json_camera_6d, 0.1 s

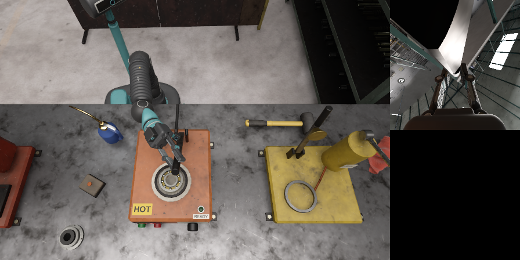R -55 92 673, 54 66 -52, 61 -73 -30, 22. Camera 994, 0 -42 -91
{"arm": {"position": [-0.055, 0.092, 0.673], "rotation": [0.574, 0.156, 0.804, 0.615, -0.731, -0.296], "gripper": 0.022}}

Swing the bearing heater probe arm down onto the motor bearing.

{"arm": {"position": [-0.054, 0.123, 0.688], "rotation": [0.570, 0.033, 0.821, 0.617, -0.677, -0.401], "gripper": 0.000}}
